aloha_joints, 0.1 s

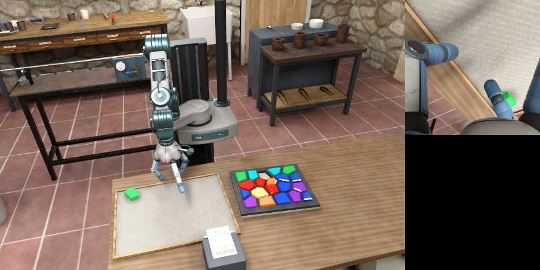R joints 60 -54 5 134 0 41 70, 413 -174 898, 0 0 -100, 23 -97 -1, 58, tips 0 -38 157, 124 0 138, 0 38 158, -124 0 138. Torso joints 584. Base. Camera 1409 -202 1729, -82 14 -55, 20 98 -5
[1.054, -0.940, 0.093, 2.342, -0.006, 0.711, 1.230, 0.36, 0.000, -0.038, 0.157, 0.124, 0.000, 0.138, 0.000, 0.038, 0.158, -0.124, 0.000, 0.138, 0.584, 0.000, 0.000, 0.000]

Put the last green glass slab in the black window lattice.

[1.199, -0.927, 0.181, 2.229, -0.002, 0.729, 0.999, 0.36, 0.000, -0.038, 0.157, 0.124, 0.000, 0.138, 0.000, 0.038, 0.158, -0.124, 0.000, 0.139, 0.585, 0.000, 0.000, 0.000]
